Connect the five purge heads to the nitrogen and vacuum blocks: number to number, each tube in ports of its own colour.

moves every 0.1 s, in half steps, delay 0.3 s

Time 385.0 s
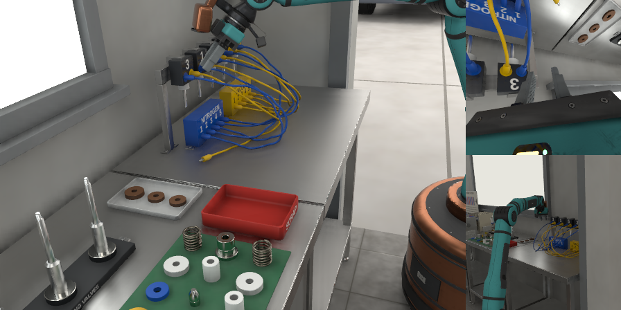C527 R476582537438576482529501404030

R500542437501456498500
R504574454500462500500
R505604472498470499500
R507620490498480499500
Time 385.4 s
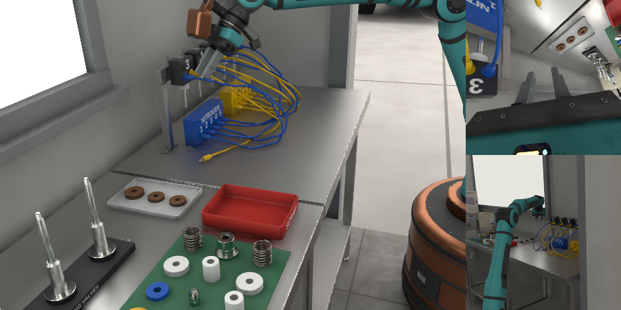C527 R475584525446577466553500415030

R507624504498486499500
R509626511500490500500
R509622514500492500500
R512606519500494500500
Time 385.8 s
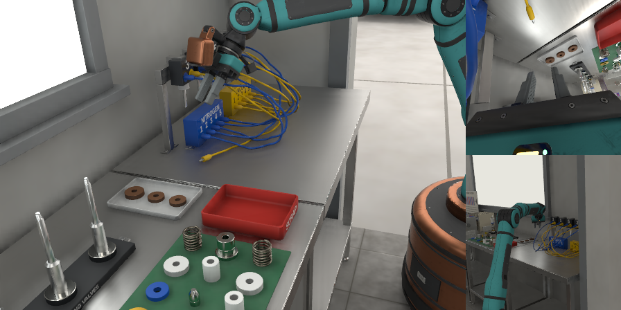C527 R476602520453577457567500426030

R512586522
R511560523
R509538517
R507518510
